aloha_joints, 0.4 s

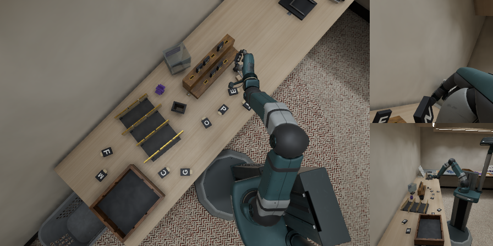R joints 102 38 109 -43 21, -58 -674 244, 8 -67 -73, -45 -68 58, 22, tips 15 21 124, 15 71 125, 7 45 64. Torso joints 672. Base. Camera 316 -235 1221, -4 -18 -98, -97 23 0
[1.783, 0.656, 1.903, -0.748, 0.375, 0.23, 0.015, 0.021, 0.124, 0.015, 0.071, 0.125, 0.007, 0.045, 0.064, 0.672, 0.000, 0.000, 0.000]

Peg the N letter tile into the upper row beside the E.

[1.790, 0.849, 1.564, -0.489, 0.718, 0.07, 0.015, 0.031, 0.123, 0.016, 0.061, 0.123, 0.007, 0.045, 0.063, 0.672, 0.000, 0.000, -0.001]
